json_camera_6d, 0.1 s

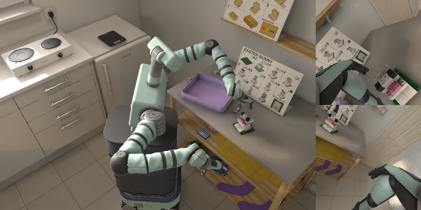R 248 307 1226, 5 72 70, 100 -9 2, 81, tips 13 -10 103, 18 89 104, 3 90 105. L 506 27 1605, 2 71 70, -94 26 -23, 81, tips 12 11 103, 17 -86 105, 3 -87 105. Base. Camera 1298, -5 -72 -70
{"right": {"position": [0.248, 0.307, 1.226], "rotation": [-0.078, -0.693, 0.716, 0.996, -0.087, 0.024], "gripper": 0.081, "thumb": [0.013, -0.010, 0.103], "index": [0.018, 0.089, 0.104], "middle": [0.003, 0.090, 0.105]}, "left": {"position": [0.506, 0.027, 1.605], "rotation": [0.344, 0.653, -0.675, -0.939, 0.255, -0.232], "gripper": 0.081, "thumb": [0.012, 0.011, 0.103], "index": [0.017, -0.086, 0.105], "middle": [0.003, -0.087, 0.105]}, "base": [0.000, 0.000, 0.000]}

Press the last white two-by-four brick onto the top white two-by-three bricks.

{"right": {"position": [0.248, 0.307, 1.226], "rotation": [-0.078, -0.694, 0.716, 0.996, -0.087, 0.024], "gripper": 0.081, "thumb": [0.013, -0.010, 0.103], "index": [0.018, 0.089, 0.104], "middle": [0.003, 0.090, 0.105]}, "left": {"position": [0.506, 0.027, 1.605], "rotation": [0.344, 0.653, -0.675, -0.939, 0.255, -0.232], "gripper": 0.081, "thumb": [0.013, 0.011, 0.103], "index": [0.017, -0.089, 0.104], "middle": [0.003, -0.089, 0.105]}, "base": [0.000, 0.000, 0.000]}
